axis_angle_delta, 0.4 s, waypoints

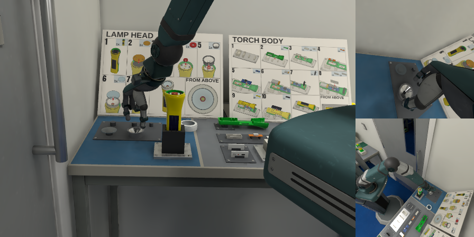R 664 163 52, -1 0 -100, 97 24 -1, 36, tips 15 12 125, 15 82 126, 6 43 74. Camera -135 470 372, 82 -45 -34, -47 -88 4

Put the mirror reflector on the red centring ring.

position: -0.1 0.0 -3.1; rotation: -0.49 -0.70 -0.52 0.1; gripper: 3.6; thumb: 0.0 0.0 0.0; index: 0.0 0.0 0.0; middle: 0.0 0.0 0.0
